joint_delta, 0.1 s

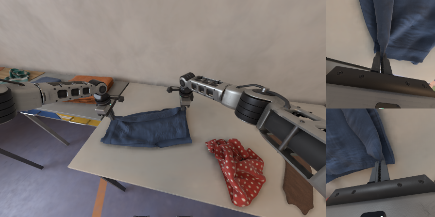R joints 72 9 -87 41 73 -72 -54, 600 -118 853, 12 -2 -99, 99 -3 12, 4. L joints 81 38 -111 64 96 -63 -70, 534 292 844, 0 0 -100, -99 11 0, 5. Torso joints 470. Base. Head 0 46. Camera 121 0 1344, 70 0 -72, 0 -100 0

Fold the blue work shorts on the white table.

R498502500502499502499496 L499502499504498502502498 B500500500
